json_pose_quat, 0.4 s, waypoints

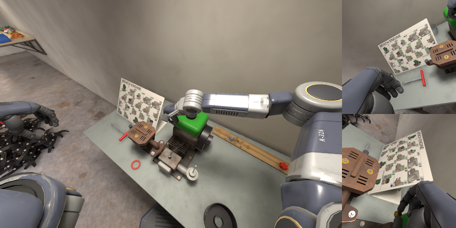R 492 40 250, -1 -1 -100, 74 68 -1, 2, tips 17 34 106, 18 58 108, 7 44 67, -10 42 60, -21 40 54. L 297 436 412, 0 -1 -100, -99 17 0, 35, tips 15 -22 124, 21 -72 126, 4 -72 125, -13 -73 121, -28 -74 110. Base. Head 5 47. Camera 112 8 721, 68 5 -73, 8 -100 0
{"right": {"position": [0.492, 0.040, 0.250], "rotation": [0.001, -0.402, -0.916, 0.004], "gripper": 0.002, "thumb": [0.017, 0.034, 0.106], "index": [0.018, 0.058, 0.108], "middle": [0.007, 0.044, 0.067], "ring": [-0.010, 0.042, 0.060], "little": [-0.021, 0.040, 0.054]}, "left": {"position": [0.297, 0.436, 0.412], "rotation": [0.002, 0.645, -0.765, 0.002], "gripper": 0.035, "thumb": [0.015, -0.022, 0.124], "index": [0.021, -0.072, 0.126], "middle": [0.004, -0.072, 0.125], "ring": [-0.013, -0.073, 0.121], "little": [-0.028, -0.074, 0.110]}, "base": [0.000, 0.000, 0.000], "head": [0.080, 0.821]}

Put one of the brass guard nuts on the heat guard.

{"right": {"position": [0.493, 0.160, 0.238], "rotation": [0.002, -0.300, -0.954, 0.003], "gripper": 0.000, "thumb": [0.018, 0.037, 0.105], "index": [0.019, 0.054, 0.106], "little": [-0.021, 0.041, 0.054]}, "left": {"thumb": [0.015, -0.021, 0.125], "little": [-0.029, -0.074, 0.109]}}
